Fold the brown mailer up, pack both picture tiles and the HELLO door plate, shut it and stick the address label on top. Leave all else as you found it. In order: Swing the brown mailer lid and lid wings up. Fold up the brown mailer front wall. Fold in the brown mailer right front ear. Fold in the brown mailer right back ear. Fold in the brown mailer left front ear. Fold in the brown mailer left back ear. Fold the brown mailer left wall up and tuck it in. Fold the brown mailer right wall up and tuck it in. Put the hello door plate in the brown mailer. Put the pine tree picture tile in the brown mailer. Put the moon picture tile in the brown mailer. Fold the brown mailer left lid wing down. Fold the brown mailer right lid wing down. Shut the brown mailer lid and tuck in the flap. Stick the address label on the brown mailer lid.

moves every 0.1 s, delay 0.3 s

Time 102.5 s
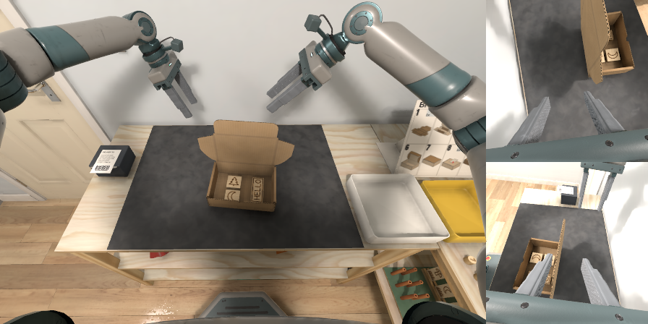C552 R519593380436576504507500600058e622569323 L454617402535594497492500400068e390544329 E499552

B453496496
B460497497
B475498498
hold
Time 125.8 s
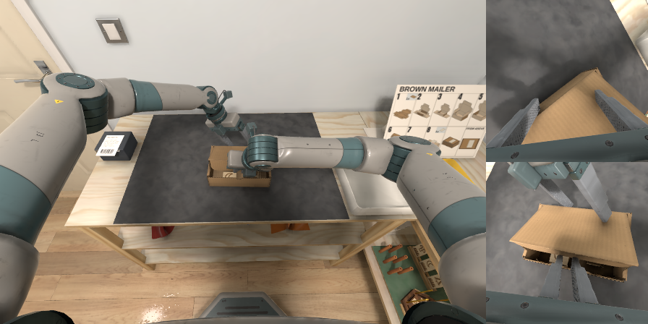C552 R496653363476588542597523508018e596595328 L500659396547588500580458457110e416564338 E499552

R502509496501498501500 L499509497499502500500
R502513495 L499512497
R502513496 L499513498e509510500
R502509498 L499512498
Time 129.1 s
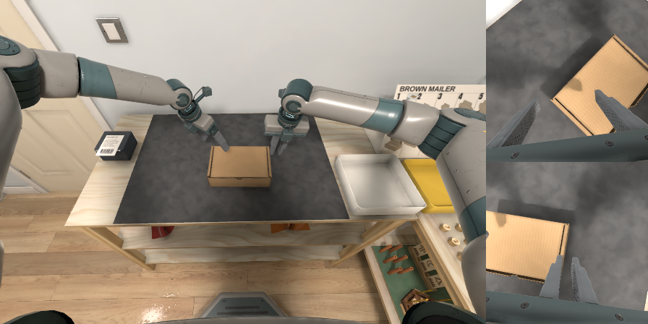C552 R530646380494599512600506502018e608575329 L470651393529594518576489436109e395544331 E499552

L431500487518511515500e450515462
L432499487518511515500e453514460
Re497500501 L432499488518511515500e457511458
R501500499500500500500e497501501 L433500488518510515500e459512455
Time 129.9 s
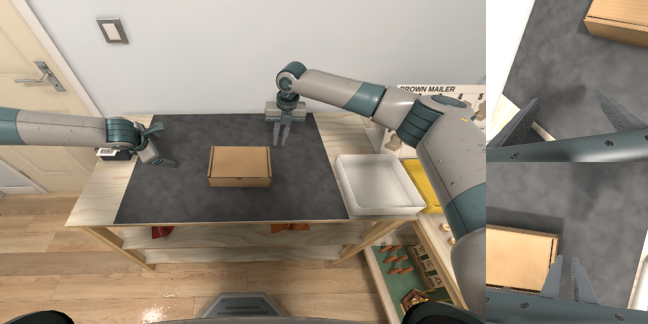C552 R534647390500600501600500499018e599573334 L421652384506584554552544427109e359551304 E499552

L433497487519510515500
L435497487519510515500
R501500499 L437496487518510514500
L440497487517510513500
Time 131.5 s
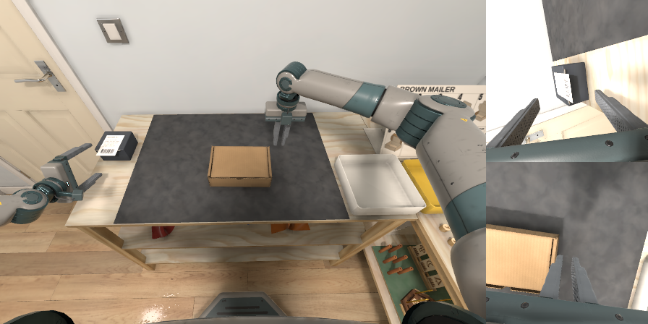C552 R534647390500600500600500499018e600573335 L361651373501542591500591458109e336563256 E499552

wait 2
L503504511500500500460
L504509523500500500460
L505513531500500500460
L503513531500500501460
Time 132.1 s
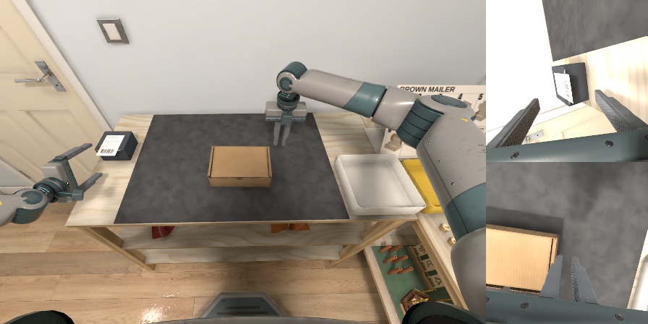C552 R534647390500600500600500499018e600573335 L362651373501542591500591458109e336563256 E499552

L502512528500500501464
L501510523
L501506515
Le505503512
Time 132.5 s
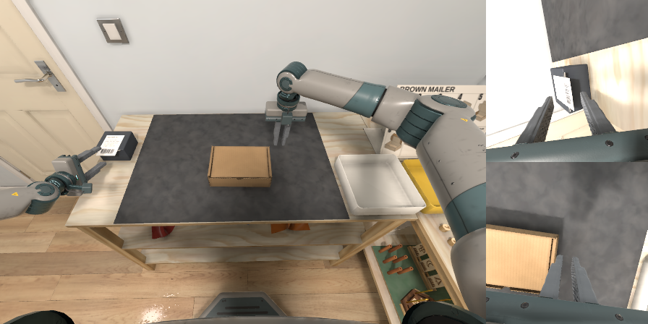C552 R534647390500600500600500499018e600573334 L363655382501542591500591458038e339567264 E499552

hold
hold
hold
L501498499500500500468
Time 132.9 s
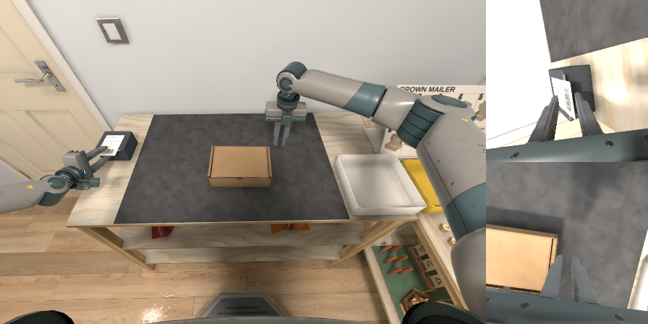C552 R534647390500600500600500499018e600573334 L363659389501542591499591458032e342570270 E499552

hold
hold
L500497502501500500500
hold
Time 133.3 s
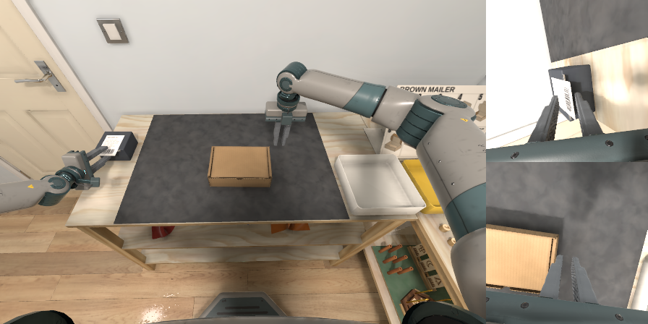C552 R534647390500600500600500499018e600573334 L363659389501542591499591458030e342570270 E499552

hold
hold
hold
L501502500
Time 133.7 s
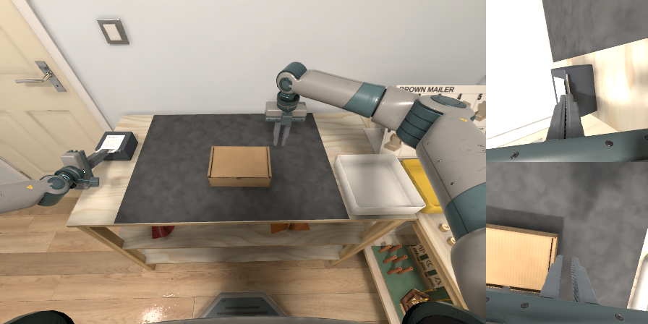C552 R534647390500600500600500499018e599573335 L362657389501541591500591459000e341570270 E499552

L501494501
L501484501
L501471502
L501461502
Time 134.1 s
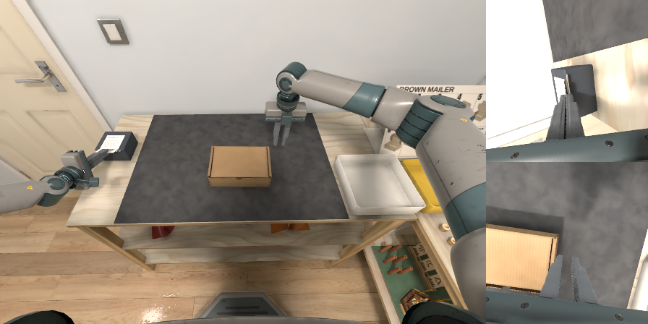C552 R534647390500600500600500499018e599573335 L363657389501541591500591459000e341570270 E499552

L502455498
L505452494
L519457492e495480491
L537468491e499484502
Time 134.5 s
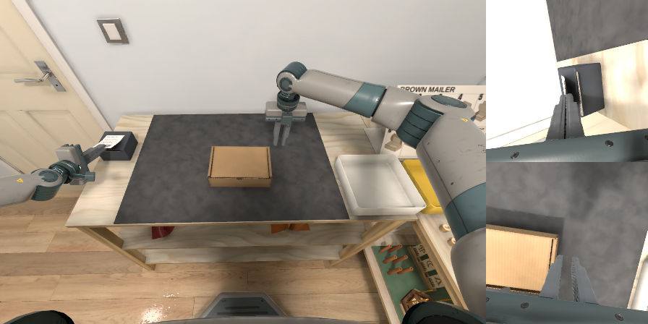C552 R534647390500600500600500499018e600573334 L363650389501542591500591458000e340565267 E499552

L554482492
L564492492
L568499492
L569500492e515507539
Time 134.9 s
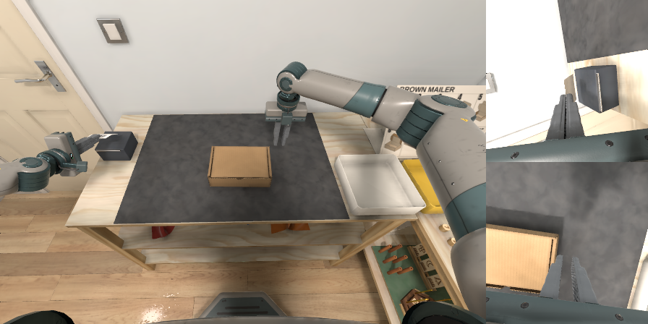C552 R534647390500600500600500499018e600573335 L368635387501542591500591458000e338558263 E499552

L570500492
L570499493
L570500493e526512549
L569500492e531514551
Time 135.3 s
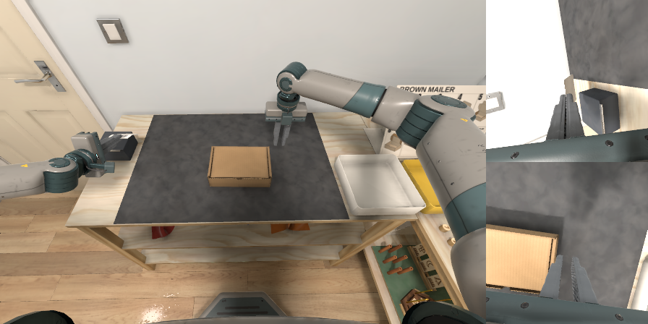C552 R534647390500600500600500499018e600573334 L391634385501542591500591458000e341559272 E499552

L569500492e535517551
L569500492e541519552
L570500492e545521551
L570500492e549520550
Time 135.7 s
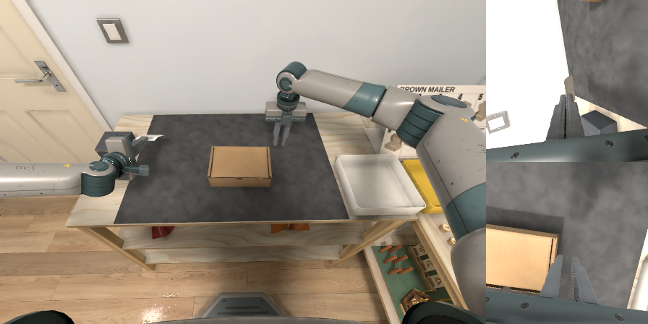C552 R534647390500600500600500499018e599573334 L415634383501542591500591458000e349563289 E499552

L569500493e552521547
L569500492e558521545
L569500492e560521541
L569500492e563521537
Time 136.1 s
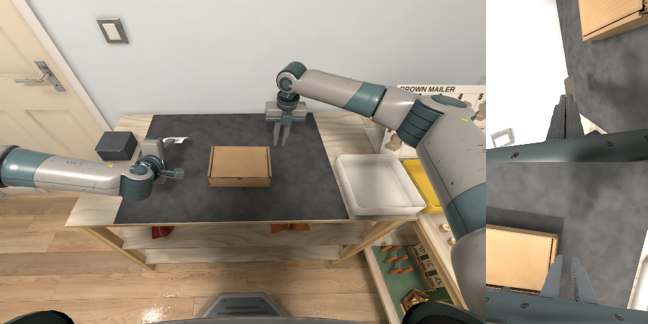C552 R534647390500600500600500499018e599573334 L440635380501542591500591458000e363570306 E499552

L569500492e565521533
L569500492e566521528
L568500492e567518524
L565502493e565518518
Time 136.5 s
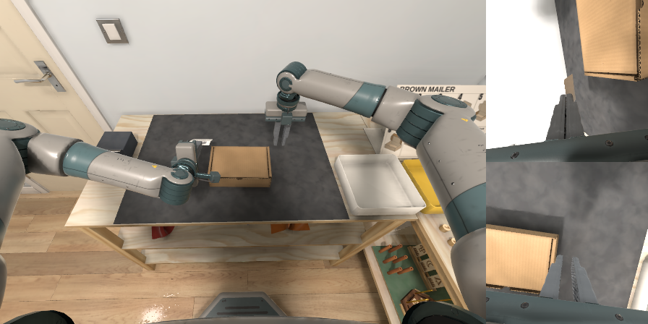C552 R534647390500600500600500499018e599573334 L464635378501542591500591458000e384577321 E499552

L550511494e551518510
L532519495
L514516497
hold
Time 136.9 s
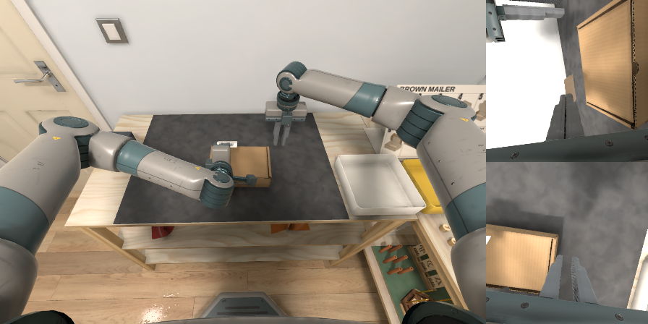C552 R534647389500600500600500499018e599573334 L488635376501542591500591458000e408584330 E499552

hold
hold
hold
L500499499
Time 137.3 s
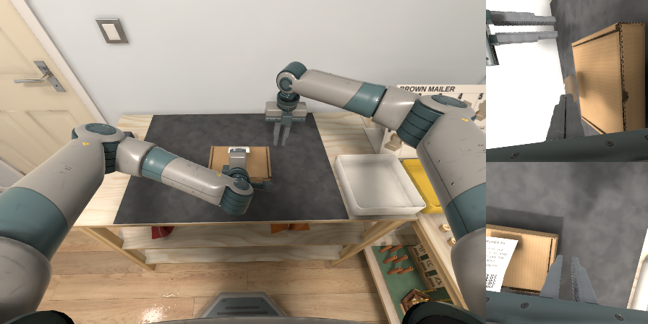C552 R534647389500600500600500499018e599573334 L496641375500542591499591458000e416589331 E499552

hold
L499499499
L499500499
hold
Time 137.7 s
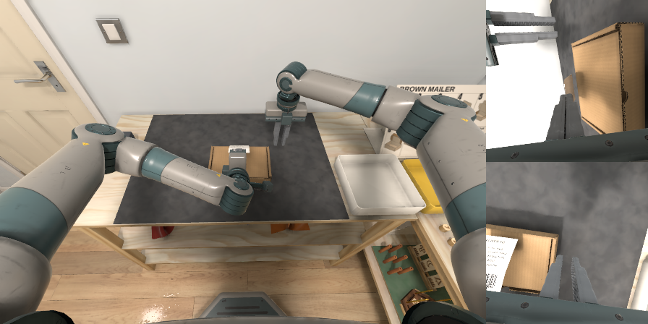C552 R534647390500600500600500499018e599573334 L496641375501542591499591458000e416589331 E499552

hold
L499499499
hold
hold
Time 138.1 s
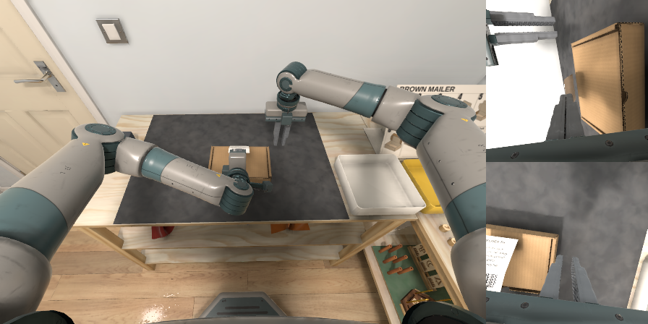C552 R534647390500600500600500499018e599573334 L496641375501542591500591458000e416590331 E499552

R483501499500500500508 L500508498
R466503499 L501516497
R449506499 L500522494
R444507500500500499500 L499521492
R445509500 L499520490e504512495
R449511499 L500520489e505512495
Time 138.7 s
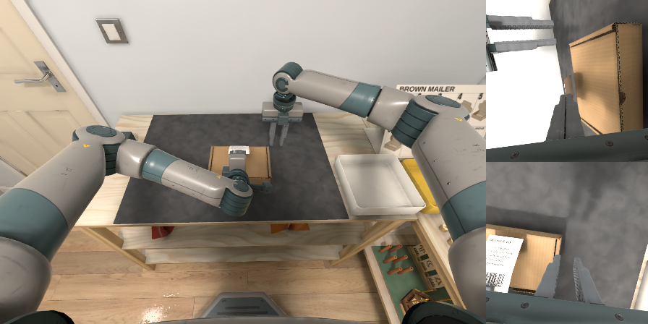C552 R529647390499600500600501500026e595573336 L496644375501542591499591458000e416591330 E499552

R455515498502500500500 L500519490e504511495
R460518498 L501517491
R468518499503500500500 L501511493
R476517499 L500505496
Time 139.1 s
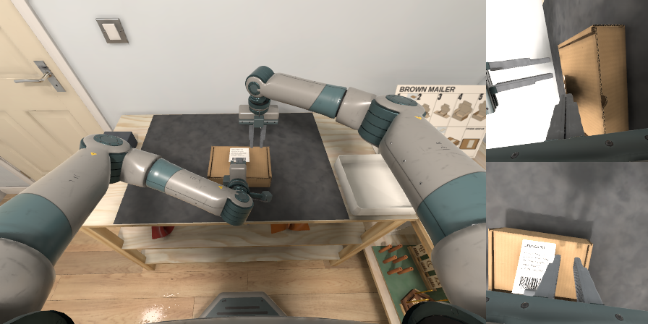C552 R510651390501600500600499499026e579576339 L496651372501542591500591458000e418596328 E499552

R486514499
R494511499e492504499
R499508499
R501507499
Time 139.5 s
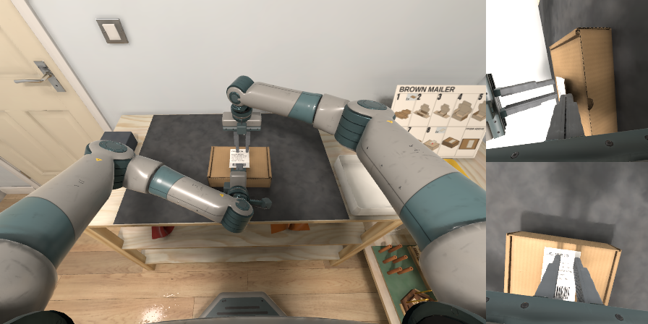C552 R498658389501600502600499500026e567580340 L497656370501542591500591458000e419599327 E499552

R501507499
hold
hold
hold
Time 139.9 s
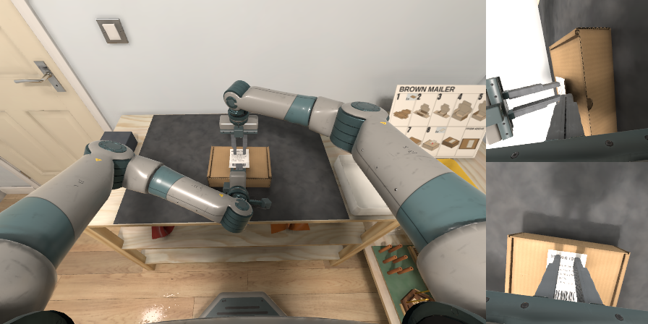C552 R496660390500600502600500500026e565581340 L496656370501542591500591458000e418599327 E499552

L500500499500499501514
L500499499500499501510
R501505499500500500500 L500499499
L500499499
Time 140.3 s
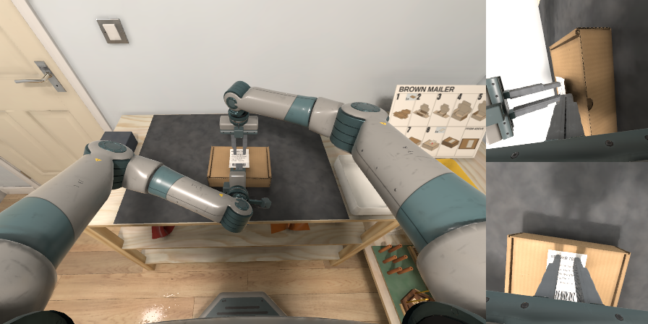C552 R496661390500600503600500500025e565581340 L496656370501542591500591458000e418599327 E499552

hold
L501499499500500500500
L500499498
L500495491
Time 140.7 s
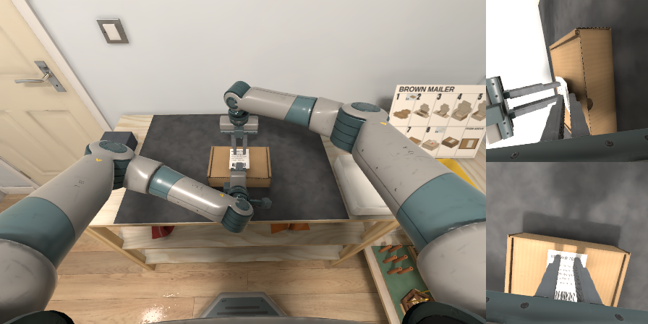C552 R496661390500600503600500500025e565581340 L496656370500542591500591458010e419600327 E499552

L499491483
L498487475499499500500
R501504499 L493486472498499501500e498499500
R501498497 L480484471496499501500e485494500
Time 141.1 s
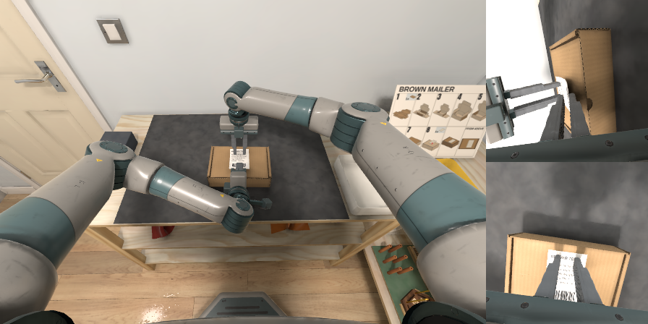C552 R496661390500600503600500500025e565581340 L496656369500542591500591458010e419600327 E499552

R501492493 L466483471495500500500e470488498
R501492484 L455482471494500500500
R500494477 L451482471493500500500
R500501480 L450481471493499500500
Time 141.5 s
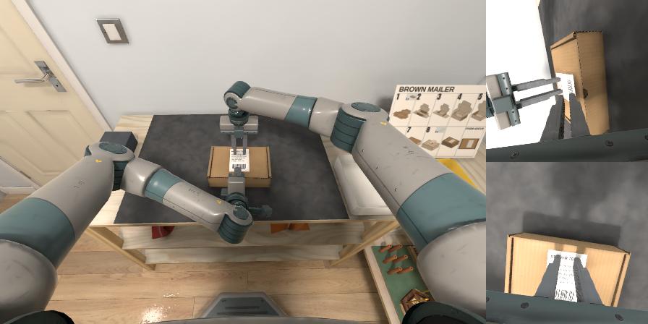C552 R496661390500600503600500500025e565581340 L495652361500544590500590456010e417600327 E499552

R501507488 L451482472493499500500e451481487
R500510496 L457485476493499501500e456481488
R500509498 L465489482495500501500e464482489
R500499497 L479493489
